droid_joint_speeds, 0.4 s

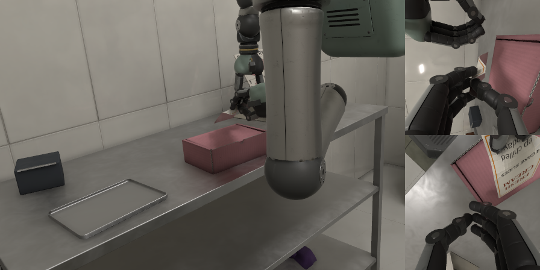R joints 97 28 -109 100 -70 4 107, 524 -113 952, 2 6 -100, 58 81 6, 0, tips 0 -8 145, 23 4 146, 0 6 147, -23 2 146. L joints -5 11 -68 119 68 -20 -17, 459 -8 968, 97 -9 -24, -23 3 -97, 0, tips 0 6 145, 23 -2 145, 0 -7 148, -23 2 145. Torso joints 792. Base. Camera -317 743 1214, 76 -59 -29, -63 -77 -10

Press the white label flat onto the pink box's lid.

[0.00, 0.00, 0.00, 0.00, 0.00, 0.00, 0.00, 1.00, 0.000, 0.000, 0.000, 0.000, 0.000, 0.000, 0.000, 0.000, 0.000, 0.000, 0.000, 0.000, -0.05, -0.07, 0.07, -0.22, 0.01, 0.00, 0.14, 1.00, 0.000, 0.000, 0.000, 0.000, 0.000, 0.000, 0.000, 0.000, 0.000, 0.000, 0.000, 0.000, 0.000, 0.000, 0.000, 0.000]
